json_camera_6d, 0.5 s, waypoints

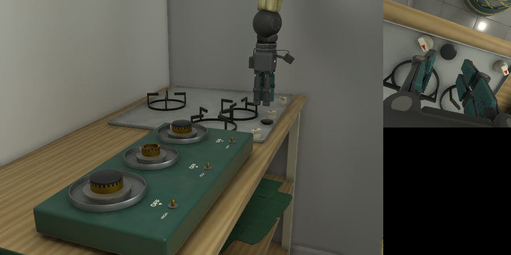R 229 -95 1294, 1 95 32, -38 30 -88, 47. Camera 417, -1 -95 -32
{"arm": {"position": [0.229, -0.095, 1.294], "rotation": [0.925, 0.109, -0.365, -0.381, 0.298, -0.875], "gripper": 0.047}}

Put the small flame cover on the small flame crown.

{"arm": {"position": [0.229, -0.036, 1.313], "rotation": [0.925, 0.108, -0.363, -0.379, 0.299, -0.876], "gripper": 0.047}}
